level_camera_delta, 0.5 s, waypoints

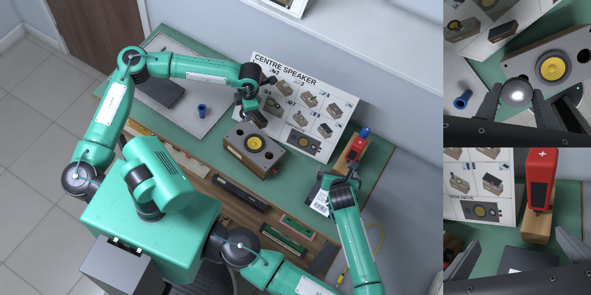R 404 1335 623, 17 65 74, 97 0 -22, 110. L 96 1307 845, 0 100 1, 23 1 -97, 45. Base. Camera 1506, 1 88 47, 100 -1 0

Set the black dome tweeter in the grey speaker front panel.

R500500500500500500500 L564540407500514500496 B500499500
